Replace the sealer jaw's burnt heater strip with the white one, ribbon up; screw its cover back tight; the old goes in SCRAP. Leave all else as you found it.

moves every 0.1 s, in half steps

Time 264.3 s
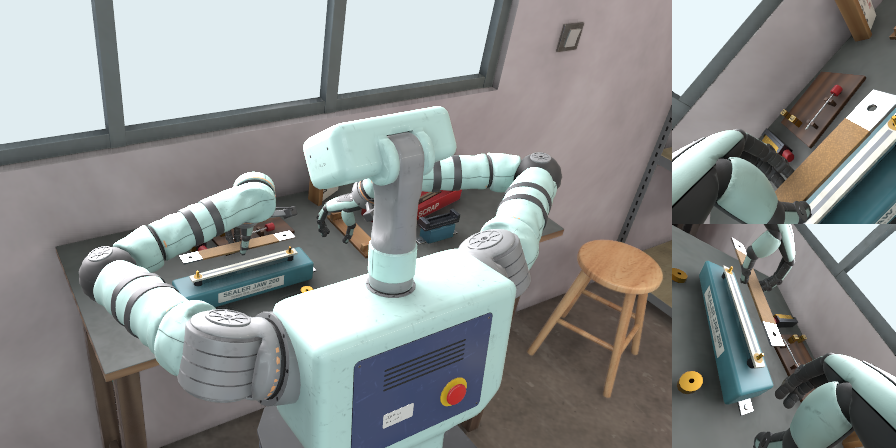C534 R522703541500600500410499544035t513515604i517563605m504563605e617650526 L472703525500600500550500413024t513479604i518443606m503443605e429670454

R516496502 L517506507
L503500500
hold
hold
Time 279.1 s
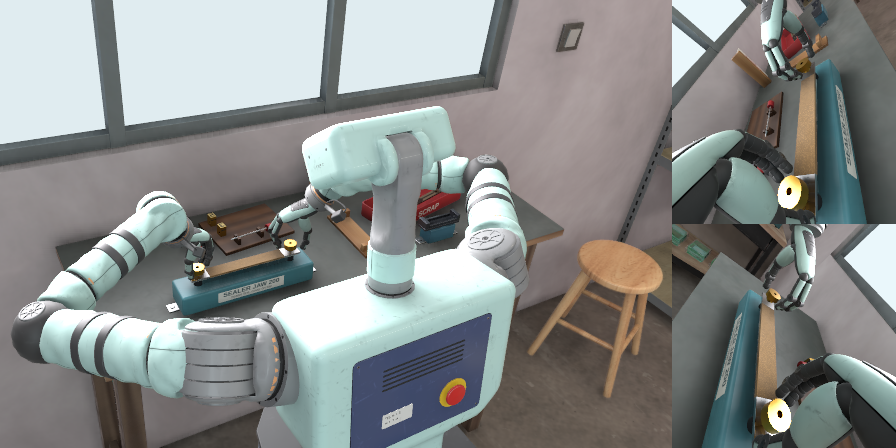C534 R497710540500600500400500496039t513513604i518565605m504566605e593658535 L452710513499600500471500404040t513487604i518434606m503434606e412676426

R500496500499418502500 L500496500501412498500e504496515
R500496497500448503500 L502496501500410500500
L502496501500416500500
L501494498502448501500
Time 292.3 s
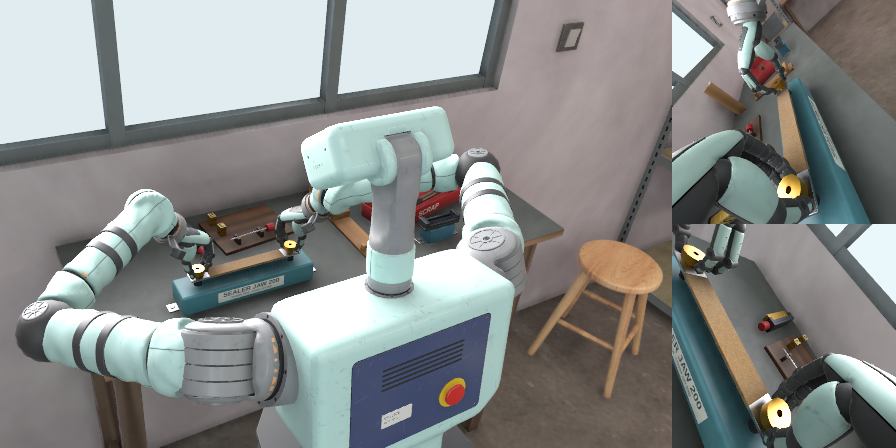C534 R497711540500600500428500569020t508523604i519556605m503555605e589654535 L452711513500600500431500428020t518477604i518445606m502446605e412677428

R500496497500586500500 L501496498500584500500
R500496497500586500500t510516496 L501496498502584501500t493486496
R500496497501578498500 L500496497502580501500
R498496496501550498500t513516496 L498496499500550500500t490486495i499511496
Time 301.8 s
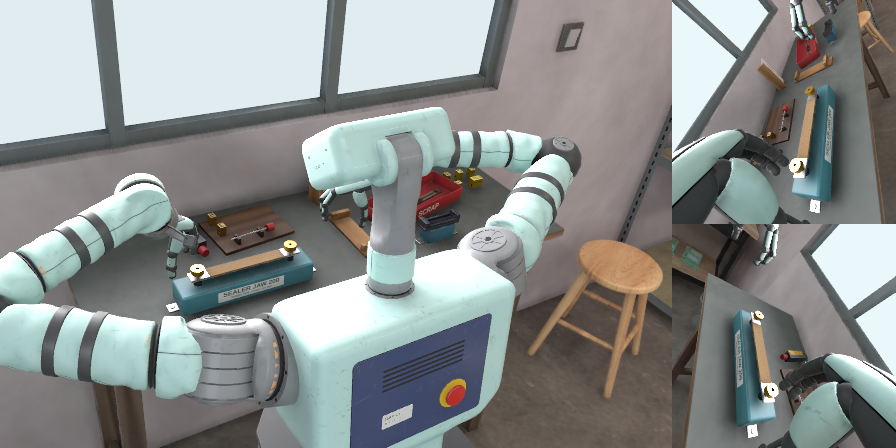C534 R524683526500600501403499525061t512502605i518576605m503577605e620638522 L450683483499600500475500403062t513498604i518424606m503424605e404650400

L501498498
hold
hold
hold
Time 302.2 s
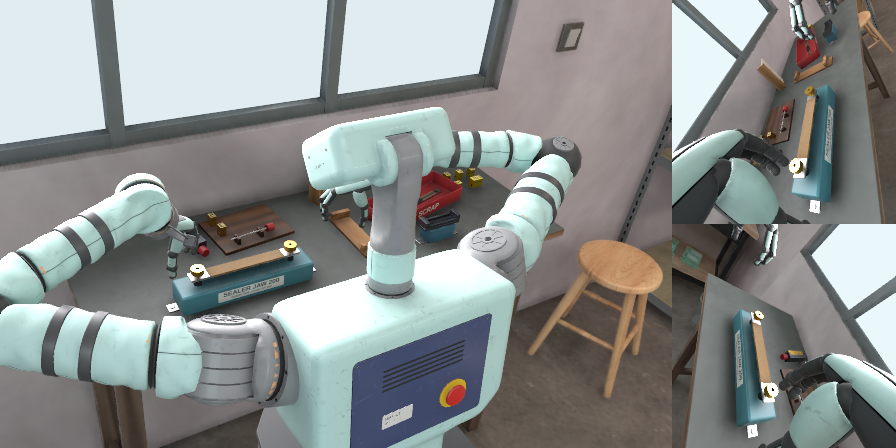C534 R524683527500600501403499525061t512502605i518576605m503577605e620638522 L450683483499600500475500403062t513498604i518424606m503424605e404650400

hold
hold
hold
hold
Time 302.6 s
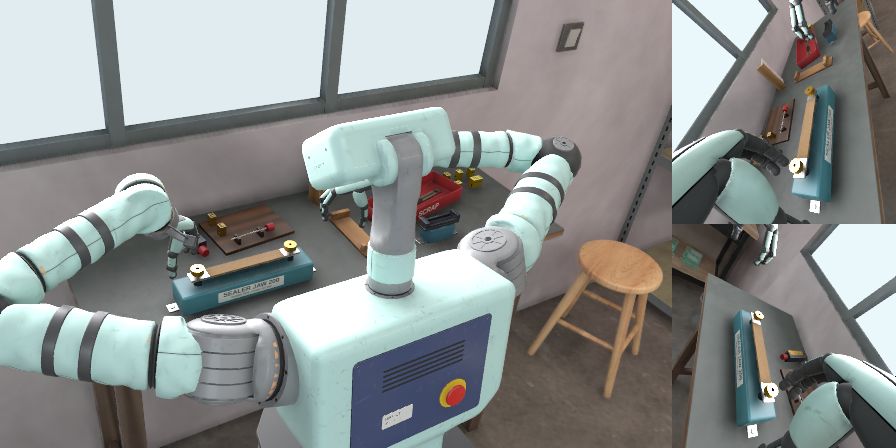C534 R524683526500600501403499525061t512502605i518576605m503577605e620638522 L450683483499600500475500403062t513498604i518424606m503424605e404650400

done
